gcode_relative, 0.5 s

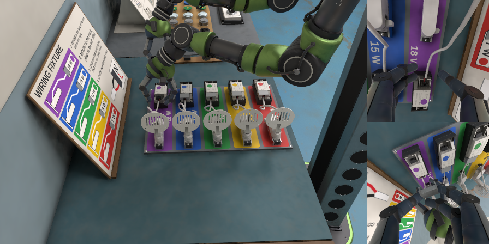R 561 -23 147, -14 60 -79, -98 3 19, 13, tips 0 -18 145, 12 25 146, -12 0 139. L 559 71 69, 13 10 -99, 97 18 15, 41, tips 0 30 145, 12 -28 146, -12 -28 147. Base. Camera 339 898 764, 12 -72 -69, -99 -14 -3

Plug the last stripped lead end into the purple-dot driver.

T1 G91 G1 X6.3 Y52.2 Z-57.0 A-0.6 B-0.1 C0.6 S0.0
T1 M100 (thumb) 0.0 3.1 -1.4
T1 M100 (index) 0.0 -1.9 -1.3
T1 M100 (middle) 0.0 -2.8 -1.1
T2 G91 G1 X-24.3 Y61.9 Z101.9 A-5.4 B-10.8 C7.4 S40.1
